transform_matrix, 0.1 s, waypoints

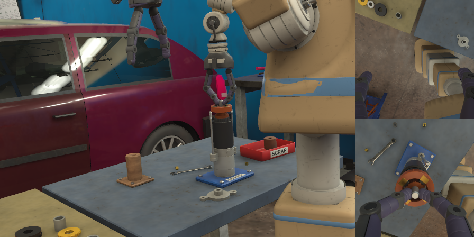R 321 -210 251, 0 0 -100, -100 -3 0, 6, tips 0 -11 145, 0 12 146. L 301 239 426, 0 0 -100, 0 -100 0, 126, tips 0 75 146, 0 -74 147. Base. Camera -159 1047 470, 44 -88 -19, -90 -43 -7
right matrix: 0.028 -1.000 -0.003 0.321 -1.000 -0.028 0.002 -0.210 -0.002 0.003 -1.000 0.251; gripper: 0.006; thumb: 0.000 -0.011 0.145; index: 0.000 0.012 0.146
left matrix: 1.000 0.000 -0.001 0.301 0.000 -1.000 0.001 0.239 -0.001 -0.001 -1.000 0.426; gripper: 0.126; thumb: 0.000 0.075 0.146; index: 0.000 -0.074 0.147
base: 0.000 0.000 0.000

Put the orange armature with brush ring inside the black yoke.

right matrix: 0.028 -1.000 0.002 0.321 -1.000 -0.028 0.004 -0.211 -0.004 -0.002 -1.000 0.235; gripper: 0.000; thumb: 0.000 0.012 0.132; index: 0.000 -0.022 0.125
left matrix: 1.000 0.000 0.000 0.301 0.000 -1.000 0.001 0.239 0.000 -0.001 -1.000 0.426
